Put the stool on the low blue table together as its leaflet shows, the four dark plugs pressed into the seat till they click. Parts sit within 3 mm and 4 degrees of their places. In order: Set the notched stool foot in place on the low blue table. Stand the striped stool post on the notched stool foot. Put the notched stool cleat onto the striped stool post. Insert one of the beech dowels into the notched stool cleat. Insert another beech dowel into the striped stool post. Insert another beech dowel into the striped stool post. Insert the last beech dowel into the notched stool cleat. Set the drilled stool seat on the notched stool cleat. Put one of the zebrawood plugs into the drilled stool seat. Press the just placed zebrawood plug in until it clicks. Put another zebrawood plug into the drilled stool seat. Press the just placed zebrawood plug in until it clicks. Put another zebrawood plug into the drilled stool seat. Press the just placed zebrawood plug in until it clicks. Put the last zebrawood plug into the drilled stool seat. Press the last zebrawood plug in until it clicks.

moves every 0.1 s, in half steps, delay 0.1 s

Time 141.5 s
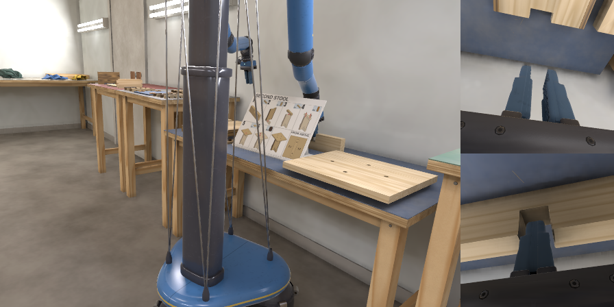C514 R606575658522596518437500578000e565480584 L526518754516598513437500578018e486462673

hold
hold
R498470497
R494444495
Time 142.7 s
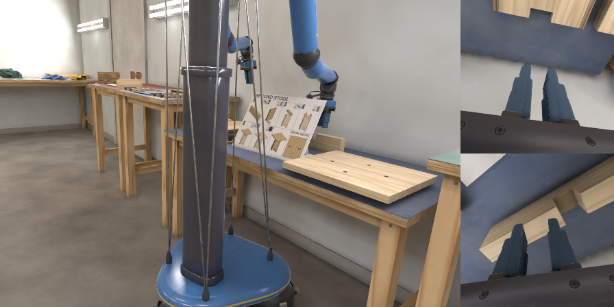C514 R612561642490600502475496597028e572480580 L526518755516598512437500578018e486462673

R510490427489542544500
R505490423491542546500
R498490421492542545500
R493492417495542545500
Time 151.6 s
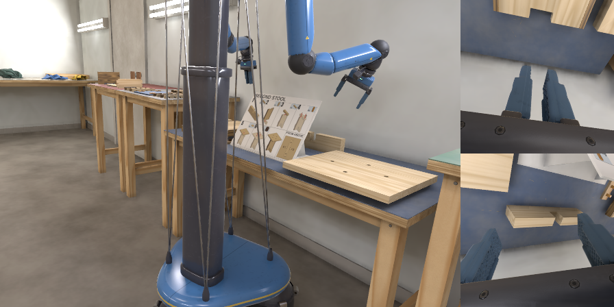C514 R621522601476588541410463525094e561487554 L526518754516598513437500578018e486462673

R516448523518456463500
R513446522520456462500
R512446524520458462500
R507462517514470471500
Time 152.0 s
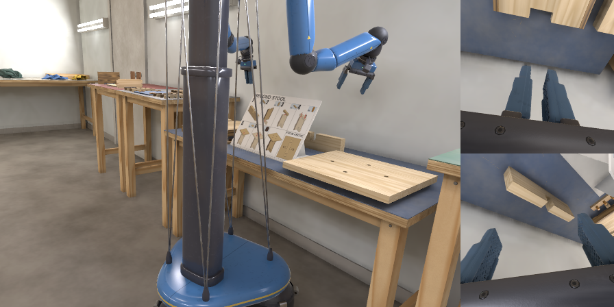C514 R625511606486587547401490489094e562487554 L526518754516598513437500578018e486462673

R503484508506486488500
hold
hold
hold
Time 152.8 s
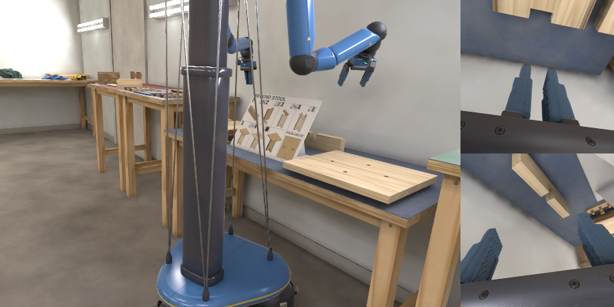C514 R625509607489586550402500478094e562489554 L526520754516598513437500578018e487464673

R501536502e500536500 L500536500e499538498
R500544500e497540500 L500544500e499542498
R500552500e494542499 L500552500e500542500
R500550500e496542498 L500548500e500542500
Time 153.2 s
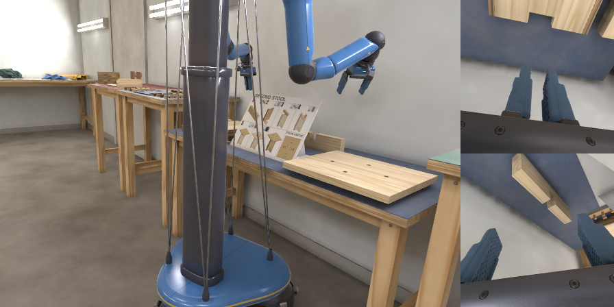C514 R625520608489586550402500478094e561498554 L526531754516598512437500578018e486473673

R499542498e500542500 L500540500e500542500
R499540498e500542500 L500540500e499542498
R500542500e500542500 L500542500e499542498
R500538500e500540500 L500538500e499542498
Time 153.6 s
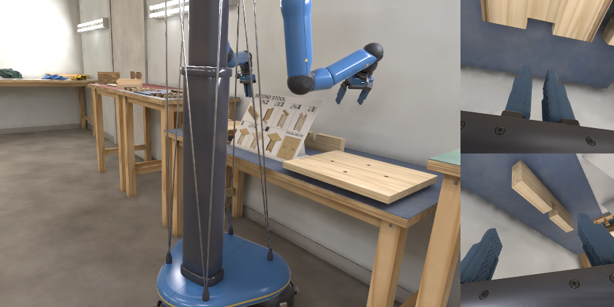C514 R625529607489586550402500478094e561507554 L526540754516598513437500578018e487482673

R500538500e500540500 L500538500e499542498
R500540500e500540500 L500542500e500542500
R500540500e500540500 L499540498e500542500
R500540500e500540500 L500538500e499542498
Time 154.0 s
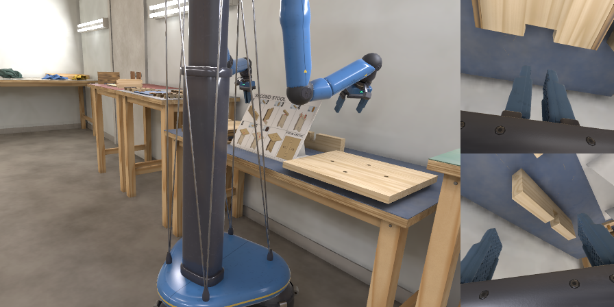C514 R625538608489586550402500478094e561516554 L526549754516598513437500578018e486491673

R500542500e500540500 L500542500e500542500
R500538500e500542500 L500540500e500542500
R499540498e499542498 L500540500e500542500
R500542500e497542500 L500542500e500542500
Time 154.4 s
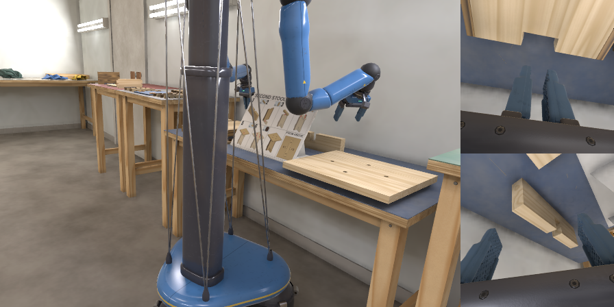C514 R625548607489586550402500478094e561526554 L526559754516598513437500578018e487500673

R500540500e500540500 L500540500e499542498
R500540500e500540500 L500538500e499542498
R500540500e500540500 L499540498e499542498
R499540498e500540500 L499540498e500540500
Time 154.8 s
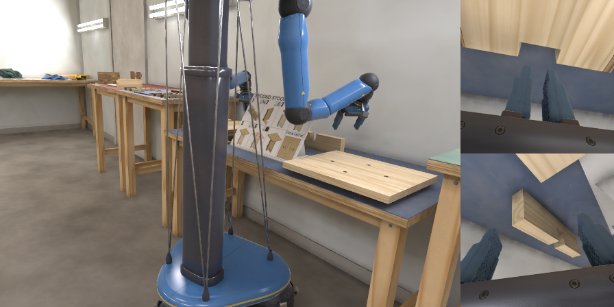C514 R625557608489586550402500478094e561535554 L526568754516598513437500578018e487510673

R499536498e500540500 L500538500e500540500
R500536500e500540500 L500536500e500540500
R500534500e503540500 L500532500e500540500
R500526500e504536502 L500524500e500538500
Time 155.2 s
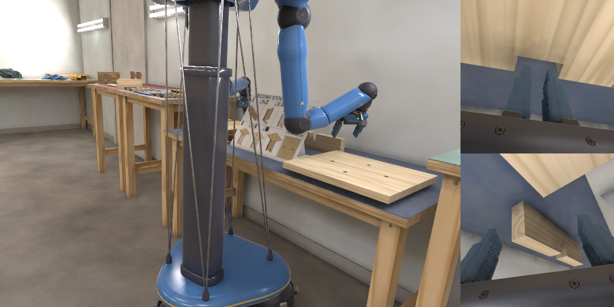C514 R625565607489586550402500478094e561544554 L526576754516598513437500578018e486519673

R500514500e503524500 L500514500e500524500
L500506500
hold
hold
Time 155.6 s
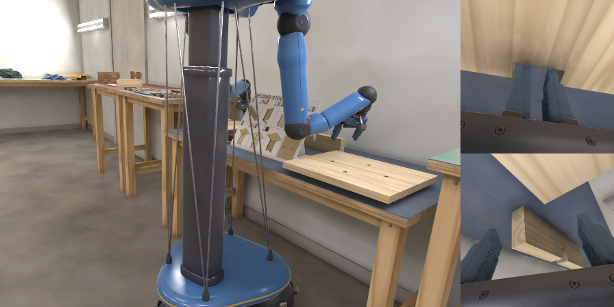C514 R625567608489586550402500478094e562547555 L526578754516598513437500578018e487522673

hold
L501522502
L505542504
L506542505
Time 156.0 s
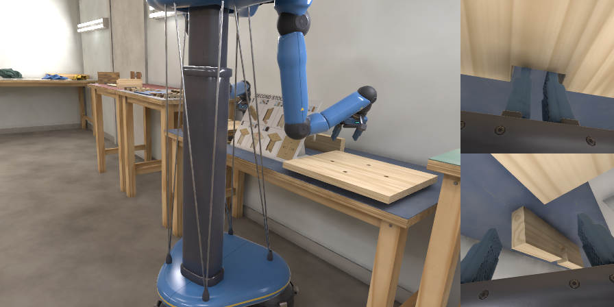C514 R625567607489586550402500478094e562547554 L527582755516598512437500578018e487521674

L506538505502500499500
L505536504
R500502500 L505540504500500500528
L502526503
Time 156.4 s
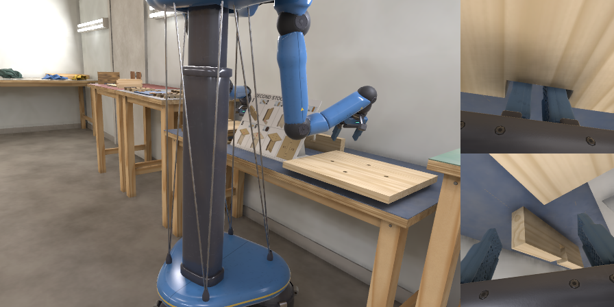C514 R625567607489586550402500478094e562547554 L528590756516598513437500578018e488518676

L500508500
hold
hold
hold
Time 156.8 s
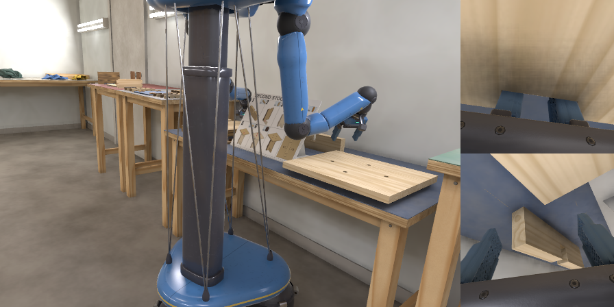C514 R625567607489586550402500478094e562547554 L528591756516598513437500578031e489518676

hold
hold
hold
hold
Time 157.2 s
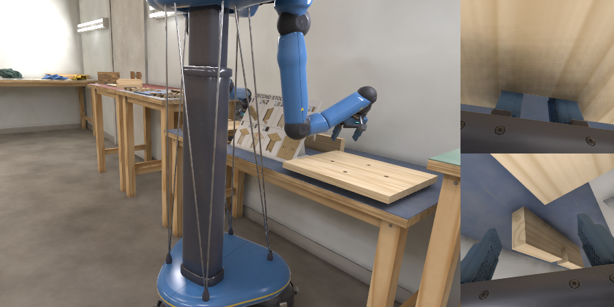C514 R625567607489586550402500478094e562547554 L528591756516598513437500578031e489518676

hold
hold
hold
hold
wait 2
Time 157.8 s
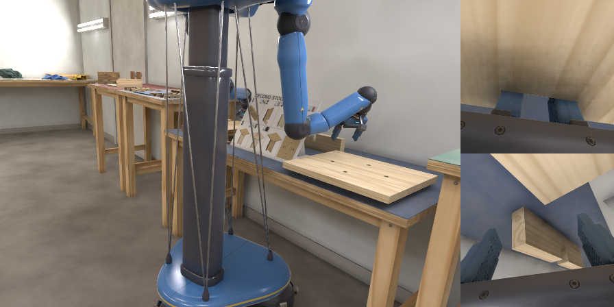C514 R625567608489586550402500478094e562547554 L528591756516598513437500578031e489518676

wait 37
L499478498505500494500
L499456498509500489500
L497432500513500484500
L494418499517500479500
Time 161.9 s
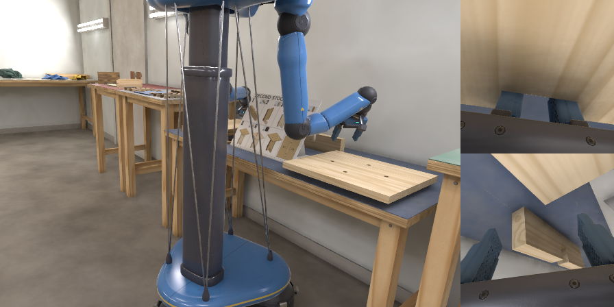C514 R625567608489586550402500478094e562547554 L528584756522596518437500578031e485524671

L491408494518500477500
L486402490519500475500
L480396485520500473500
L476392480520500473500
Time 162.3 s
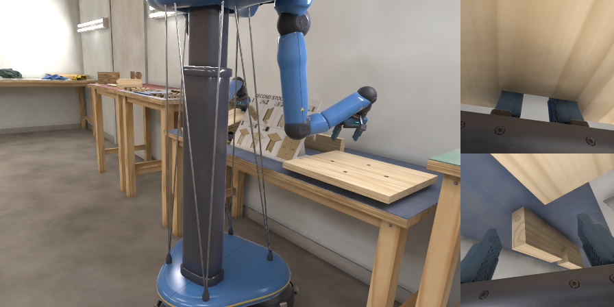C514 R625567608489586550402500478094e562547554 L525565754538587531437500578031e478532662

L471392476520500476500
L466392472520500476500
L461394469519500475500
L457398467519500475500
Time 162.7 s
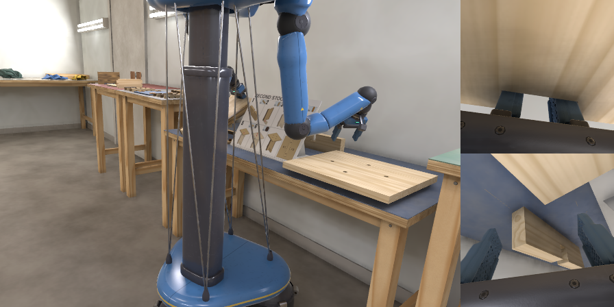C514 R625567608489586550402500478094e562547554 L519543748553573543437500578031e472538654

L452402463520500476500
R499498498 L449406458520500476500
L443410454520500476500
L440416452520500476500
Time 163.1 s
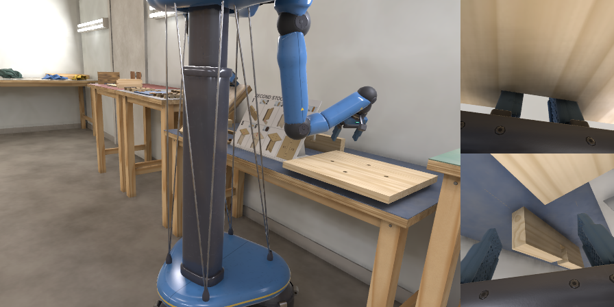C514 R625567608489586550402500478094e562547554 L508523739565555552437500578031e465541647

L436422450518500477500
L434426448518500477500
L430432446518500477500
L427438444518500477500
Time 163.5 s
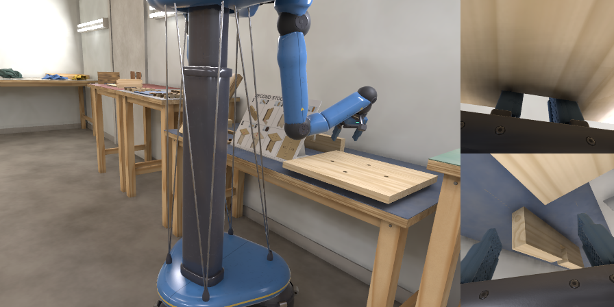C514 R625567608489586550402500478094e562547554 L493507728574533559438500578031e459544638

L425446442518500477500
L427452444517498479500
L428460446515498480500
L428466446516498481500
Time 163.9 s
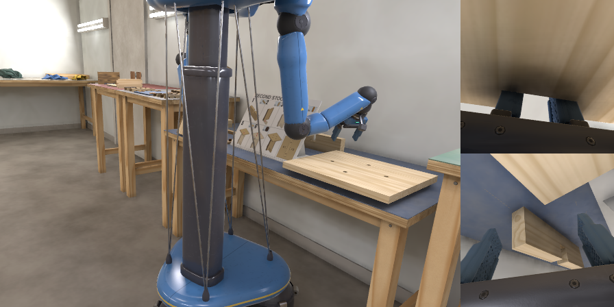C514 R625567608489586550402500478094e562547554 L477496715578511562438500578031e456546628

L432472448515498482500
L438476453511498485500
L449472462509498489500
L459464470508498490500
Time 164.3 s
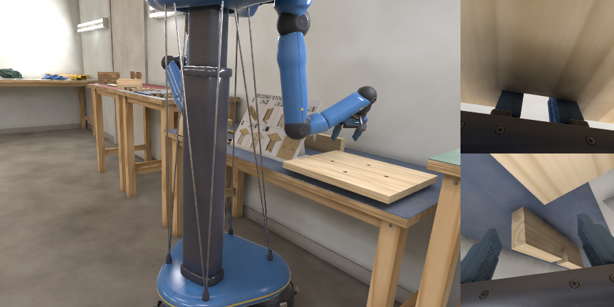C514 R625567608489586550402500478094e562547554 L464490704578494562438500578031e456547622

L476452480507498493500
L492444489505498494500
L505444497505500497500
L513450505505500497500
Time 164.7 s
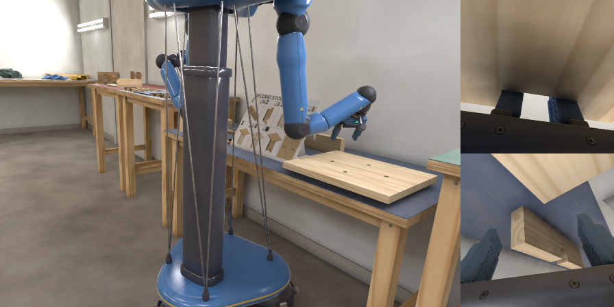C514 R625567608489586550402500478094e562547555 L460481702577485562437501578031e454547624

L522458514505500494500
L527466518505500494500
L519476509503500498500
hold
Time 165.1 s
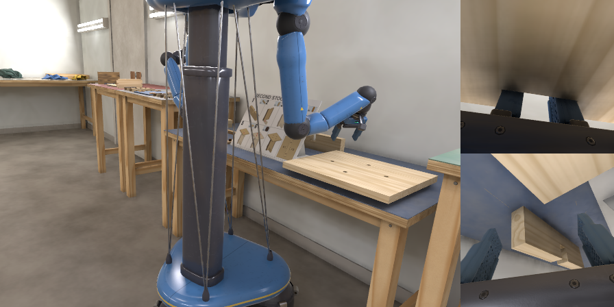C514 R625567608489586550402500478094e562547554 L465476706576478561437501578031e454546625

hold
hold
hold
hold
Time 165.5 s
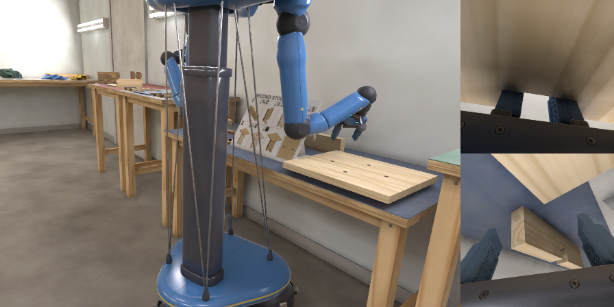C514 R625567608489586550402500478094e562547554 L464476705576479561437501578031e453546626

hold
hold
hold
R500496497 L502486496
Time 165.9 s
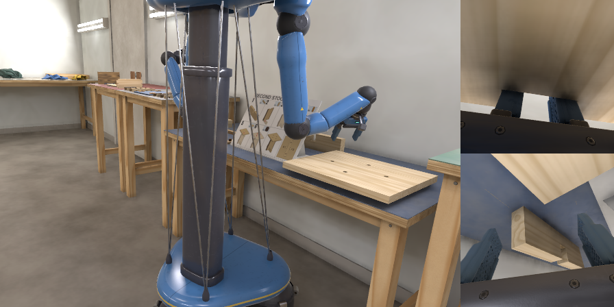C514 R625567608489586550402500478094e562547554 L464476705576479561437500578031e453546626

R500484497e500486500 L502474496e495484506
R500468497e497468500 L504458495e496466505
R502456496e500458500 L503444493e496456508
R501450494e503458500 L503438493e490456514
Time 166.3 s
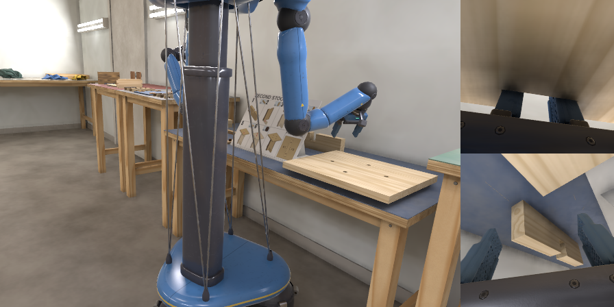C514 R625561608489586550402500478094e562541555 L465470705576479561437500578031e453540626

R501452494e503460500 L502442496e491458511
R500458497e500460500 L502448496e494458509
R500460497e500460500 L502448496e495458506
R502460496e500460500 L502448496e495458506
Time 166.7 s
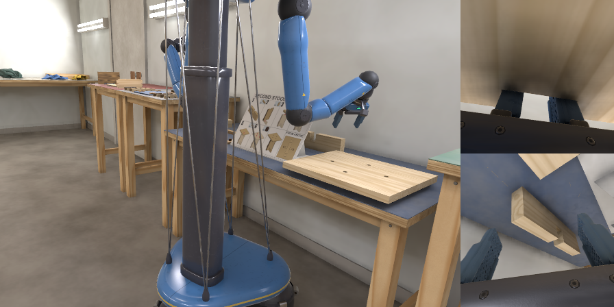C514 R625551608489586550402500478094e562532555 L464459706576479561437501578031e452531627

R502460496e500460500 L502450496e496458505
R499462496e497460500 L503452493e498458504
R499470496e494460499 L503460493e502460499
R502484496e494474499 L502474496e503474498
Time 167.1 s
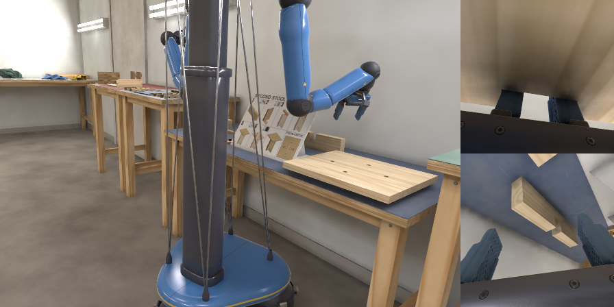C514 R625542608489586550402500478094e562523555 L464451705576479561437500578031e453522626

R502496496 L502486496
hold
hold
hold
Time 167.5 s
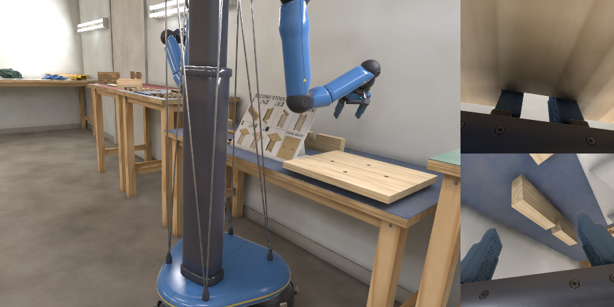C514 R625542608489586550402500478094e562522554 L464451706576479561437501578031e453521626

hold
L543488516501510502500
L585488538500520500500
L600488545500522500500
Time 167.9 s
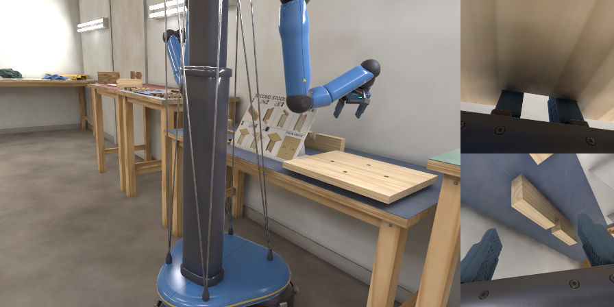C514 R625542608489586550402500478094e562522554 L473451710581480556443500582031e453521630

R503502498500500500500 L598490546500522500500
L597490544500524500500
L593488542500524503500
L592486541498522504500
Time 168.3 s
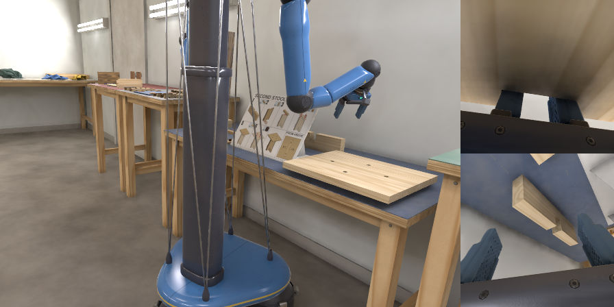C514 R626542608489586550402500478094e562522554 L495451722589478540459500591031e456518641

L591486539498522504500
R499498496 L593488535498522504500
L591488529498522504500
L589488518499524506500
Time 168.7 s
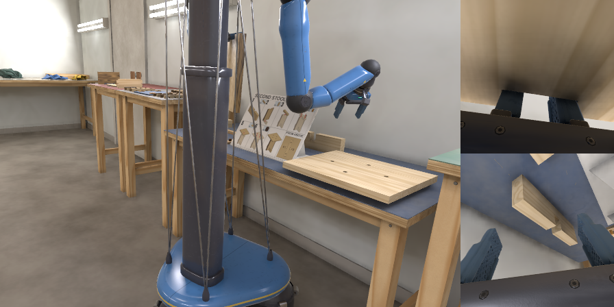C514 R625542608489586550402500478094e562522554 L515452731594477524476500597031e461514654

L586488508501524504500
L581488494501524504500
L581488483499526506500
L578490472501526504500
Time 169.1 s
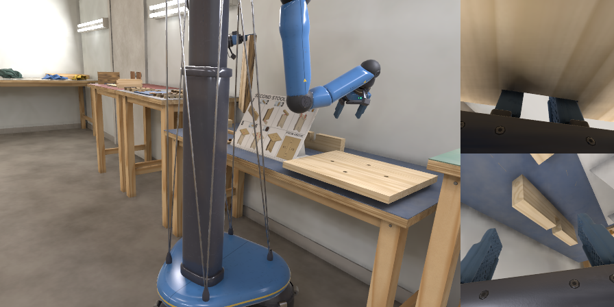C514 R625542608489586550402500478094e562522554 L533452733597478505495499600031e468508663

L577490460501526504500
L574492448501528504500
L570490436502528503500
L568494426503528505500
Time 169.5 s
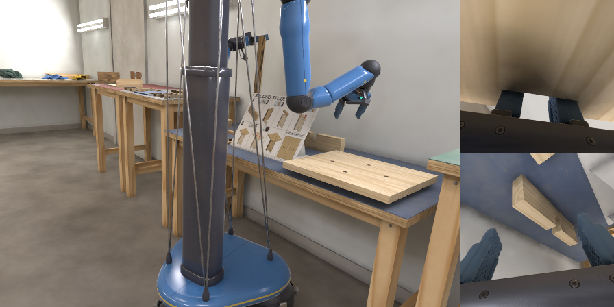C514 R625542608489586550402500478094e562522554 L550454724596477484516498599031e476506665

L565494415503530505500
L562494408504532502500
L562494403504532502500
L562494403505530504500
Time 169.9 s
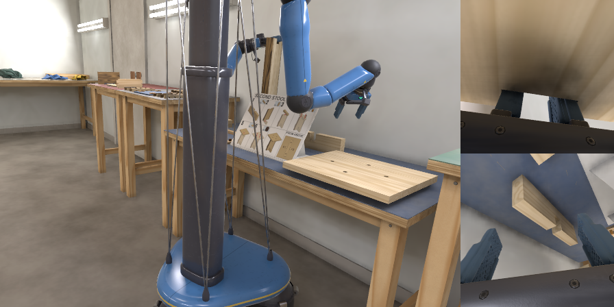C514 R625542608489586550402500478094e562522554 L565456706589477461539497592031e484505663

L559494403507530503500
L559494403507532503500
L559496403507532503500
L555498405507530503500
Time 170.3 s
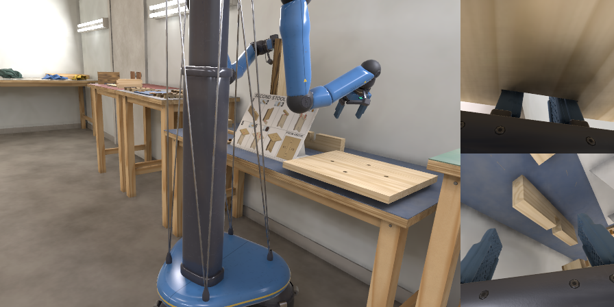C514 R626542608489586550402500478094e562522554 L579458686578478441559495580031e493504660

L553496409507528503500
L552494414508526501500
L549494420507522500500
L548496422506516501500
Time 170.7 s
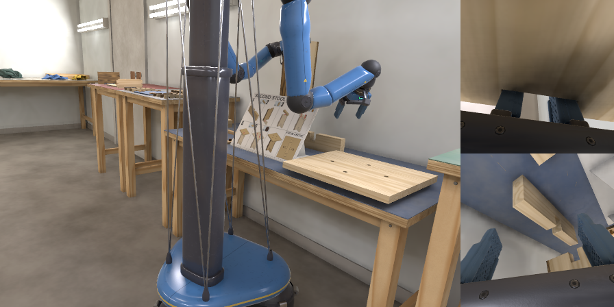C514 R626542608489586550402500478094e562522554 L592460668565479427574494567031e503501657

L546496423506512501500
L543496429
L540496435506502501500
L533496445
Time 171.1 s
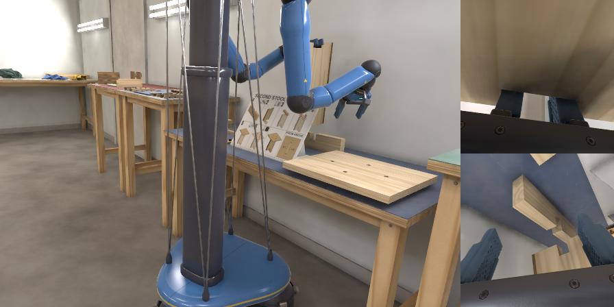C514 R626543608489586550402500478094e562522554 L603462654561479423578494563031e508501651

L527494454
L520492462
L514490471
L505488482
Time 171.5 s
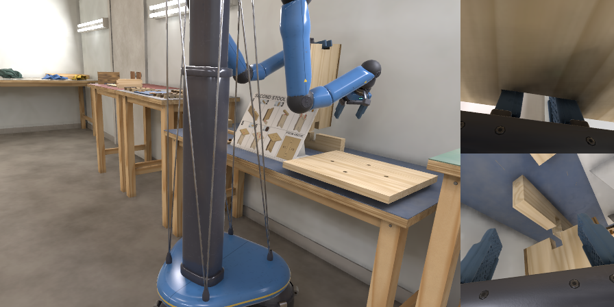C514 R626543608489586550402500478094e562522554 L609464646561479423578494563031e511501648

L499486491
hold
hold
hold
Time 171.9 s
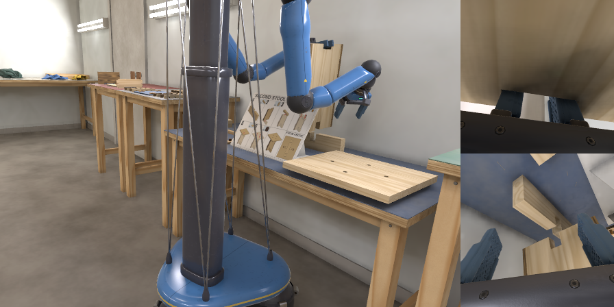C514 R626542608489586550402500478094e562522554 L609464646561480423578494563031e511501648

L495488493
hold
hold
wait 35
L492494496
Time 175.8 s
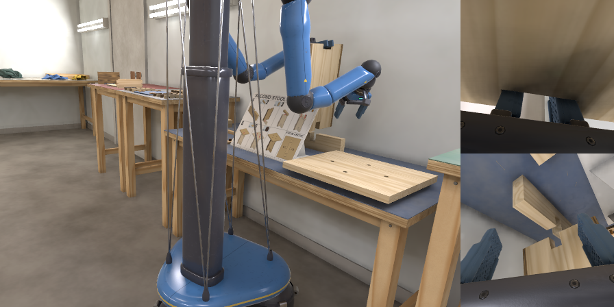C514 R626542608489586550402500478094e562522554 L609464645561480423578494563031e511501647

L489500495
L487504495502500499500
L487502495
L489500495
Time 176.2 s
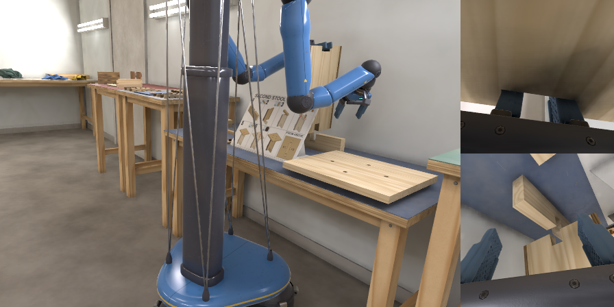C514 R626542608489586550402500478094e562522554 L608467645561479423578494563031e509503647

L495496496
L500492497
L502490499
L503488500
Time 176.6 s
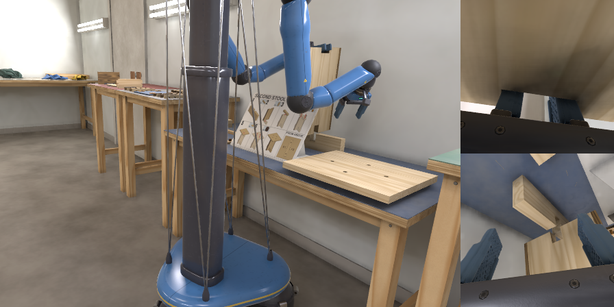C514 R626542608489586550402500478094e562522554 L608468646560479423578494563031e509502647

L503490500
L504488502503500500500
L508490504501500502500
L509488506500500503500
